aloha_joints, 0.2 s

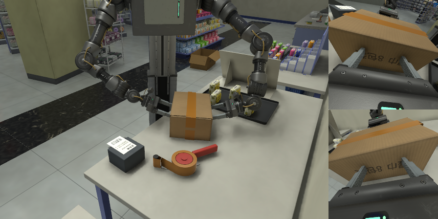R joints 30 30 -89 88 -1 10 32, 378 15 871, 17 93 -33, 98 -18 0, 99. L joints 51 42 -111 61 -10 64 27, 421 247 872, -17 -93 -32, -98 18 0, 99. Torso joints 913. Base. Camera 1466 -82 1494, -87 5 -49, 6 100 0
[0.889, 0.740, -1.929, 1.063, -0.174, 1.115, 0.469, 0.90, 0.531, 0.530, -1.561, 1.544, -0.026, 0.178, 0.552, 0.90, 0.913, 0.000, 0.000, 0.000]

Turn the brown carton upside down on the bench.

[0.899, 0.723, -1.951, 1.090, -0.186, 1.035, 0.458, 0.90, 0.537, 0.499, -1.565, 1.527, -0.044, 0.120, 0.560, 0.90, 0.913, 0.000, 0.000, 0.000]
